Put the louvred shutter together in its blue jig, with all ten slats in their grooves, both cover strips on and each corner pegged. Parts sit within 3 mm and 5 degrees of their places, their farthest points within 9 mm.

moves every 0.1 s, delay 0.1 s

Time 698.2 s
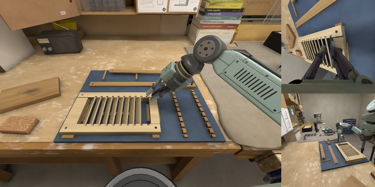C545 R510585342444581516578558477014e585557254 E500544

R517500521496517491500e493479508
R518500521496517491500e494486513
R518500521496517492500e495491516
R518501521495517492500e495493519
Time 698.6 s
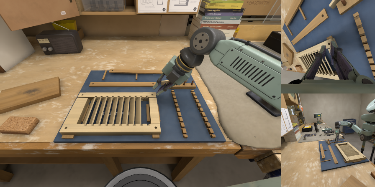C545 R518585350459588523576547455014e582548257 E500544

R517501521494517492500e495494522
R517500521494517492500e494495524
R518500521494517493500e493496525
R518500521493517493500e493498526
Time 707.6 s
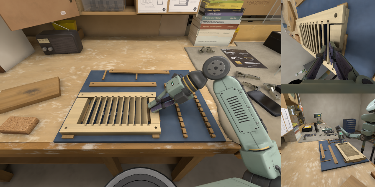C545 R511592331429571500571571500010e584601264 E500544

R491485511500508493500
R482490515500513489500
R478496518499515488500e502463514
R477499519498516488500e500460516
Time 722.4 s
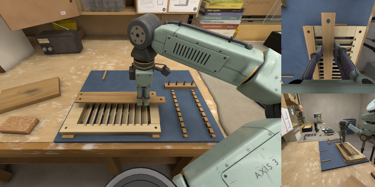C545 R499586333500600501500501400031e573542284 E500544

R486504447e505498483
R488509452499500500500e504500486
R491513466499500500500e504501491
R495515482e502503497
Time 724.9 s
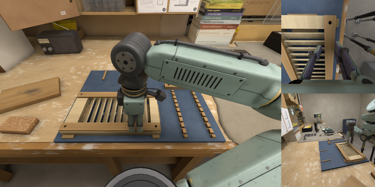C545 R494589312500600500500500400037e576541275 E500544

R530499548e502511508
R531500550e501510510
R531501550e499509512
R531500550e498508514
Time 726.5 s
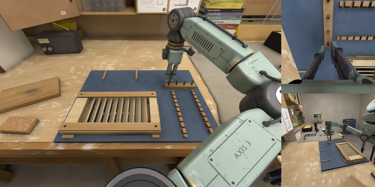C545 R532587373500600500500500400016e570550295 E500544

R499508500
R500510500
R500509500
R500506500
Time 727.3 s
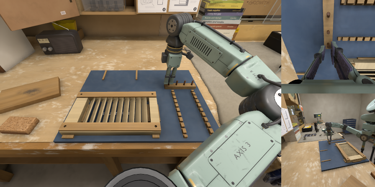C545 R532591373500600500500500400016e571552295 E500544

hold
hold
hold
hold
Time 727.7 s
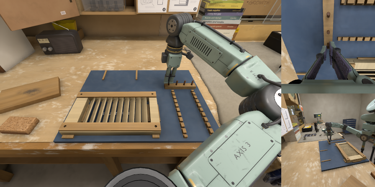C545 R532591373500600500500500400007e571552295 E500544

hold
hold
R500491500
R499481499
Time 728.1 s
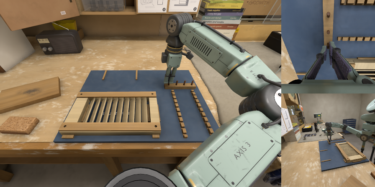C545 R532591373500600500500500400007e571552295 E500544

R493472494e495484498
R486470486e495481495
R474479475e499485491
R464491466e502491489
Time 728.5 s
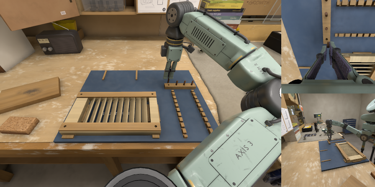C545 R529581370500600500500500400007e570547294 E500544

R459500462e503494490
R461502463e501494493
R470504472
R481507482
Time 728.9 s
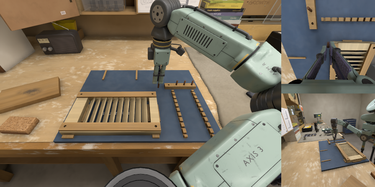C545 R514579356501600501500501400007e570543290 E500544

R491506492
hold
hold
hold
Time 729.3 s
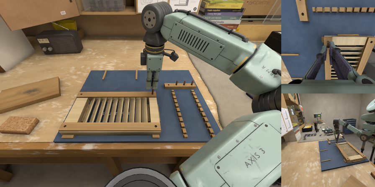C545 R509581351500600500500500400007e571544289 E500544

R500503501
R500505501
R500505500
R500504500
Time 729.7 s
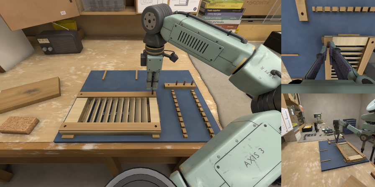C545 R509582351500600500500500400007e571544290 E500544

R500504500
R500504500
R500503500
hold
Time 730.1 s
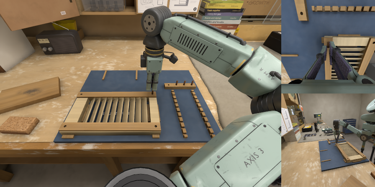C545 R509584351500600500500500400007e571545290 E500544

hold
R500501500
hold
R500504500
R500508500
R500511500
R501513501
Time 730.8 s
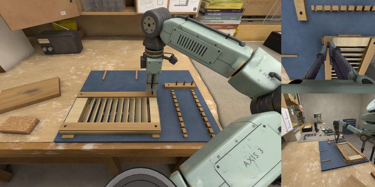C545 R509585351500600500500500400007e571546290 E500544

Re502502498
R500506500
R500504500
hold
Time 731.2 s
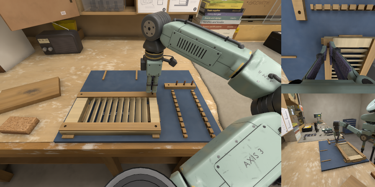C545 R509587351500600500500500400007e572546290 E500544

hold
R500502500
R500501500500500500510
R500500500500500500509
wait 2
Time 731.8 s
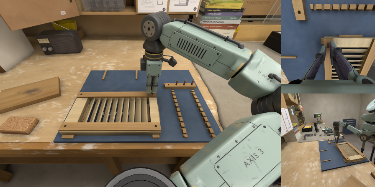C545 R509587351501600500500500400015e572546289 E500544

hold
R500495501
R501491500500500500484
R503492498
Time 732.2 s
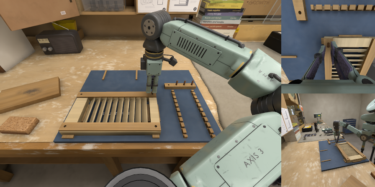C545 R509585351500600500500500400015e571546290 E500544

R506496496
R505498497
R502500499
R500503500
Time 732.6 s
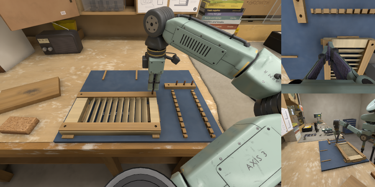C545 R511584350500600500500500400000e572545288 E500544

R500506500
R500509500
R500511500
R500514500e502504499
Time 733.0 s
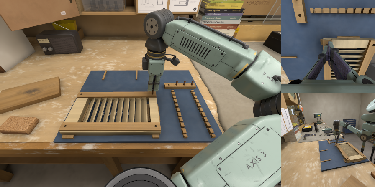C545 R511586351500600500500500400000e572546288 E500544

R501515501e502504499
R501514500e502504499
R500512500
hold
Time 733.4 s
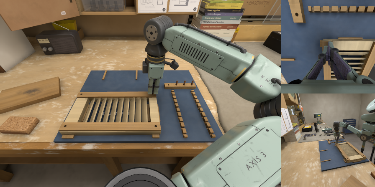C545 R511590351500600500500500400000e573548288 E500544

hold
R503501502
R508497506
R521495515
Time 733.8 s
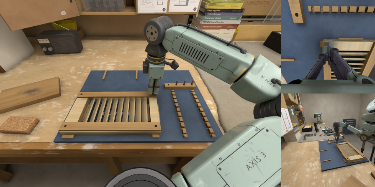C545 R512589351500600500500500400000e573548288 E500544

R533495524500500500516e502504500
R542498530e501504501
R544499532e500504503
R545498533e499505506
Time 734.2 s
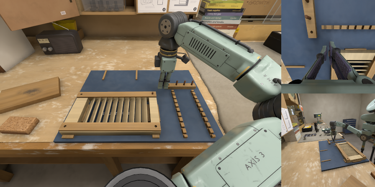C545 R525588361500600500500500400010e574549288 E500544

R542498530e497503508
R533499523e497502507
R522499516e498502504
R510499508e499500502
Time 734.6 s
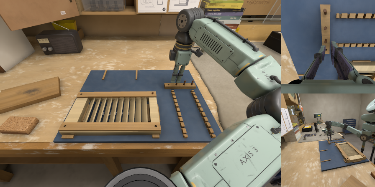C545 R541587372500600499500499400016e573551291 E500544

hold
hold
hold
R500503500
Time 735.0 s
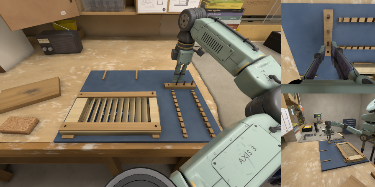C545 R542587373500600500500500400016e573551292 E500544

R500507500
R500510500
R500509500
R500506500
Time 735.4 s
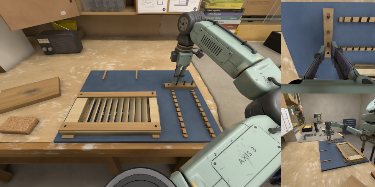C545 R542590373500600500500500400016e573553291 E500544

hold
hold
R500500500500500500484
hold
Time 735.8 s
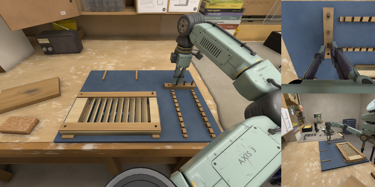C545 R542591373500600500500500400016e573553291 E500544

hold
hold
hold
hold
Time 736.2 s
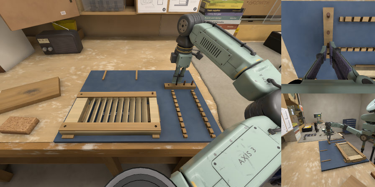C545 R542591373500600500500500400007e573553291 E500544

hold
hold
R500491500
R498481500
R489472498e492483503
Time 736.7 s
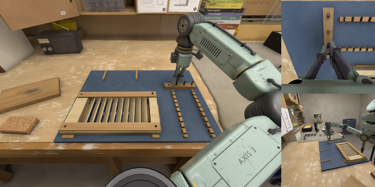C545 R542590373500600500500500400007e573553291 E500544

R477471496e490481504
R462480493e489485508
R449491490e490491510
R443499489e489493512
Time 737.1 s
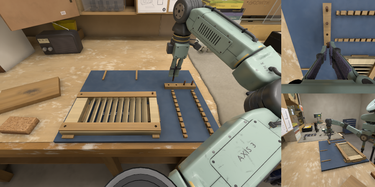C545 R534580371501600500500500400007e570547293 E500544

R443500489e487493514
R443501489e485493516
R443500489e483492517
R443500489e480491519
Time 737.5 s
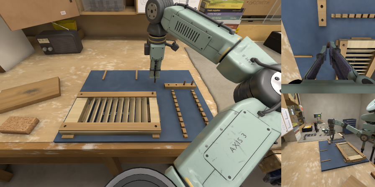C545 R510579367501600500500500400007e564543299 E500544

R443500489e477491520
R442501489e474491521
R443501489e472491521
R444500489e471499525
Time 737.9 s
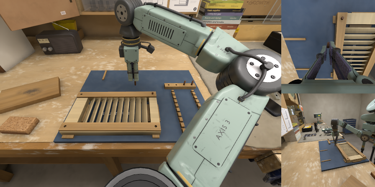C545 R486579362501600500500500400007e555539307 E500544

R444499490e469507529
R443500490e465504527
R442500489e461496522
R444500489e460495519
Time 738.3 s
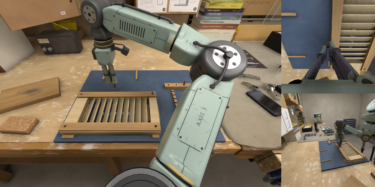C545 R463579358501600500500500400007e541539318 E500544

R444500489e457506523
R444501490e454508522
R448501490e456504516
R461503492e467500509
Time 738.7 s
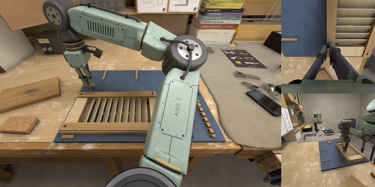C545 R440579353501600500500500400007e523540327 E500544

R475506495e480501505
R490506499
hold
R500500500
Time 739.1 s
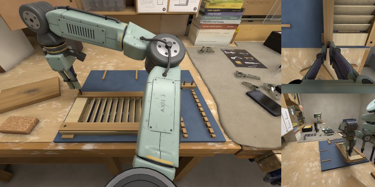C545 R428581351501600500500500400007e513540330 E500544

hold
hold
R500502499
R500504499
R500505499
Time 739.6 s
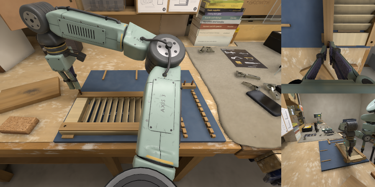C545 R428581351500600500500500400007e513540330 E500544

R500504500
R500504500
R500504500
hold
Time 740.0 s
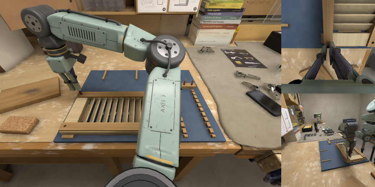C545 R428583351500600500500500400007e513541330 E500544

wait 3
R500501501
R500505501
R500508501
R500511500
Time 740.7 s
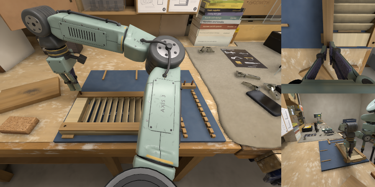C545 R428584351500600500500500400007e513541330 E500544

R500512501
R500510501
R500509501
hold
